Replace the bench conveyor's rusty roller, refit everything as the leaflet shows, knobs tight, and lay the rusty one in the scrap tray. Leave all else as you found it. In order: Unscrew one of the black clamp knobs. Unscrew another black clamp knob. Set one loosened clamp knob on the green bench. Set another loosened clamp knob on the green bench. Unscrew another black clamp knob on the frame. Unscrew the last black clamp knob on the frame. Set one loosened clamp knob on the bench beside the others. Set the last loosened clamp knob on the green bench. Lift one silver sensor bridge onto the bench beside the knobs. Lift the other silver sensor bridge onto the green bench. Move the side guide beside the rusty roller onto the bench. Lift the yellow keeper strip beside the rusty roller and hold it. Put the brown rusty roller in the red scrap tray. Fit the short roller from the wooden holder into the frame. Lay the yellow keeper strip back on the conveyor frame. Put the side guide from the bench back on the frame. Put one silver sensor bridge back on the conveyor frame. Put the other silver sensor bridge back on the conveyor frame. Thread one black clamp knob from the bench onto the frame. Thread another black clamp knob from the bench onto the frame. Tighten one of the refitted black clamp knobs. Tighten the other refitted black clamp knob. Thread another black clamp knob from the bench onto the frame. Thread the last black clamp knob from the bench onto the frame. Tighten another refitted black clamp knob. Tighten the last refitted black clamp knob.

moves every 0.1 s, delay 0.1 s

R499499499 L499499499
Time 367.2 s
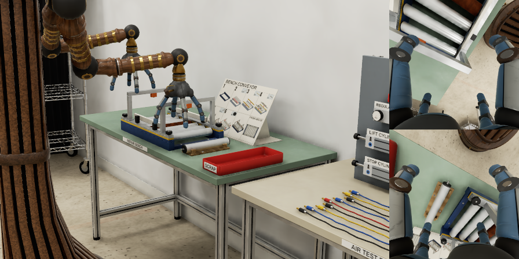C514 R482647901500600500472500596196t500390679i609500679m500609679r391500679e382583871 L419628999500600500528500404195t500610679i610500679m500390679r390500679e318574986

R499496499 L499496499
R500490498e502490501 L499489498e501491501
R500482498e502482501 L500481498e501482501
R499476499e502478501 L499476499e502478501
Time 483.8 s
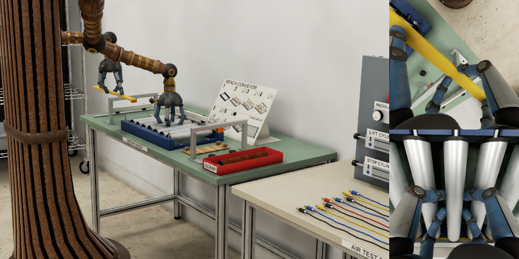C514 R469675986501600501519499598051t500464678i535504677m503535677r466496677e381563945 L385640999500600500417500445023t500523678i631500669m501481678r370499670e282558999

R500500499t500511495i488494495m495487494r511506495
Rt500504499i496496499m496496499r504504499
R499500499t500499500i501500500m500501500r499500500
Rt500499500m499501500r498500500
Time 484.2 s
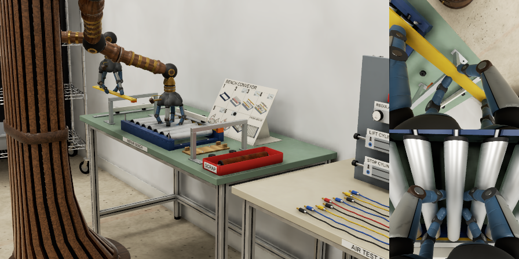C514 R469675986501600501518499598053t500463678i536504678m504536678r466496677e381563945 L385640999500600500417500445023t500523678i631500669m501481678r370499670e282558999

Rt500498500i502499500m499502500r497501500
R499499499i503499500m499503500r497501500e502497503
R499488499t500499499e499492506
R499474499i503499500r498501500e494488507
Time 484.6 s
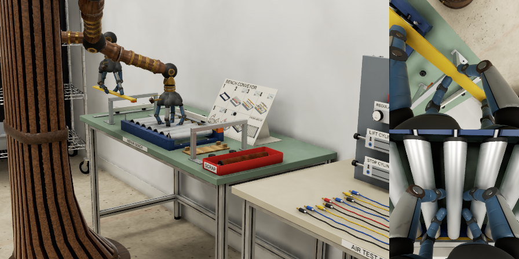C514 R469674986501600501518499598057t500461678i537504677m503538678r464496677e381563946 L385640999500600500417500445023t500523678i631500669m501481678r370499670e282558999

R499462498i502499500m499502500r497501500e491484509
R500454497499501500500t500498501i502498501m498502501r496502501
R501450496499500501500i502497501m498503501r496503501
R504452493499499501500t500498501i502497501r497502501e496480511
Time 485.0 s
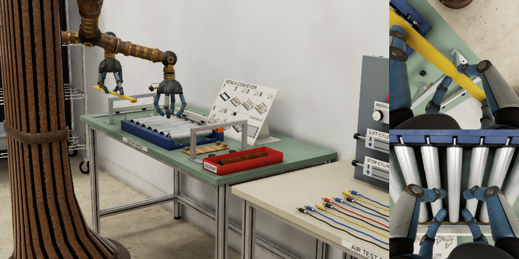C514 R469656986501600501519499598061t500460678i540503678m502540678r460498677e375556949 L385640999500600500417500445023t500523678i631500669m501481678r370499670e282558999

R512460481499496501500i502498501e502485509
R520469470499493501500r499501501e508494505
R526483461499491501500m499501500e515504501
R528495457500490500500e519511498 L501498496
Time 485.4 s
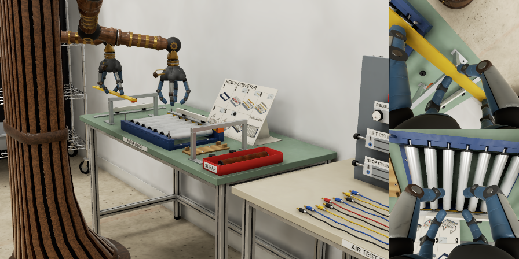C514 R475640977500600500511500599064t500458679i542500679m501542678r458500678e374550952 L385640999500600500417500445023t500523678i631500669m501481678r370499670e282558999

R528500456500490500500e521515496 L507498487
R528501456499490500500e524515496 L514499476
R528501457500490500500e525515495 L522499467
R528501457500490500500e526515494 L527498460
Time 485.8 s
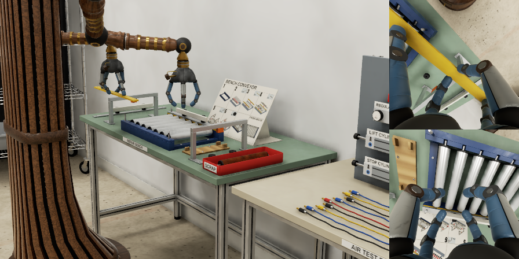C514 R489640955500600500493500600064t500458679i542500679m500542679r458500679e386558950 L391640999500600500417500445023t500523678i631500669m501481678r370499670e287562999

R528502457500489500500e527516493 L528498456
R528501456500489500500e528515492 L528499456
R528501456500490500500e529515490 L528499456
R527501457500490500500e530515489 L528498456
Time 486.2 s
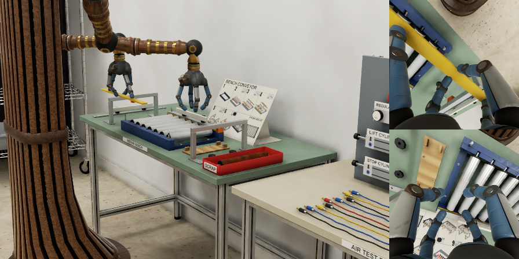C514 R500641939500600500478500598064t500458679i542500679m500542679r458500679e395563947 L402640999500600500417500445023t500523678i631500669m501481678r370499670e298568999

R527501457500490499500e531515488 L528498456
R527501457500490499500e531514487 L528499456
R528501457500490500500e533512485 L529499456
R527501458500490500500e534512484 L529498456
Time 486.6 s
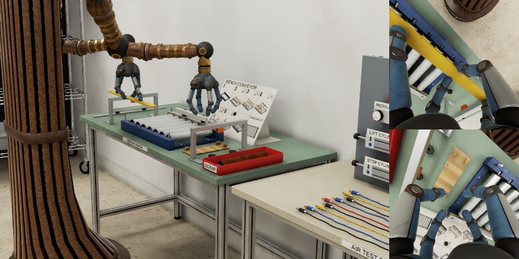C514 R513642920500600500463500593064t500458679i542500679m500542679r458500679e409570942 L415640999500600500417500445023t500523678i631500669m501481678r370499670e314577999

R525501461500491499500e531510484 L528498456499500499500
R522501464500492499500e528509485 L528500456e542514486
R518500470500493499500e524506486 L527504457e546502496
R515500475500494499500e520505488 L525511460e543500495
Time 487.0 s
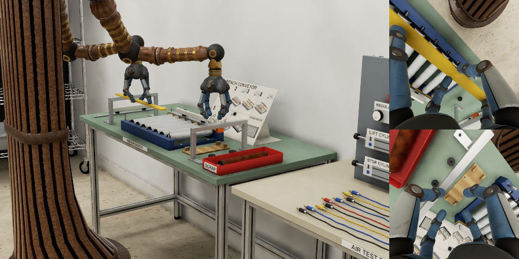C514 R524642903500600500450500587064t500458679i542500679m500542679r458500679e423574935 L428640983500600500417499444023t500523678i631500669m501481678r370499670e333584999

R511500482500496499500e516503491 L518523472
R507500486500497500500e512502494 L510533484
R503499493 L503533492
L500528498
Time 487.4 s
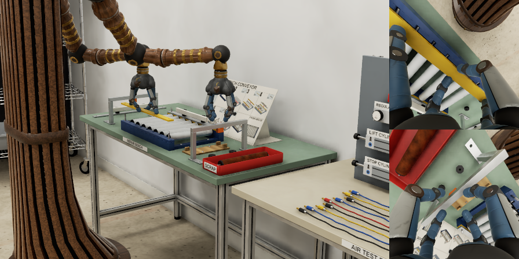C514 R529643896499600500444500583064t500458679i542500679m500542679r458500679e430576930 L435653971500600500417500445023t500523678i631500669m501481678r370499670e345587999

L499521501
R499499499 L499514500
L499507500
hold
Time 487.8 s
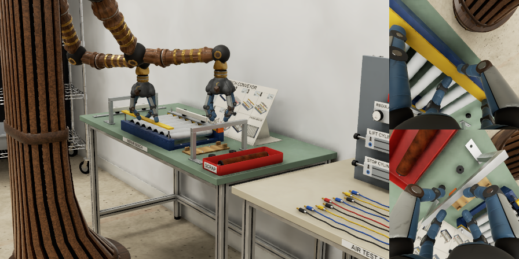C514 R528642896500600500444500583064t500458679i542500679m500542679r458500679e430576930 L435660972500600499417500445023t500523678i631500669m501481678r370499670e344588999

hold
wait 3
L499499500
L498499501
hold
